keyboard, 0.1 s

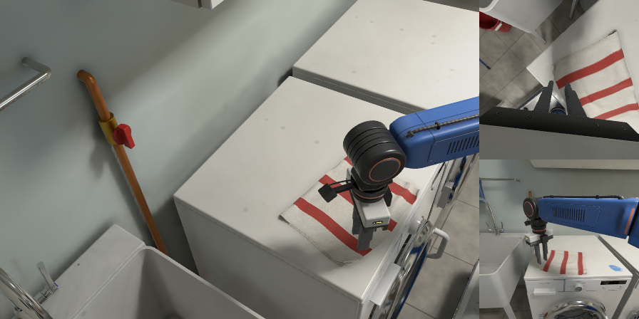R 177 869 555, 1 100 1, -11 -1 99, 30. Camera 939, -7 73 68, 99 10 0

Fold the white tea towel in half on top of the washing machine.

> a5 f8 s5 e2
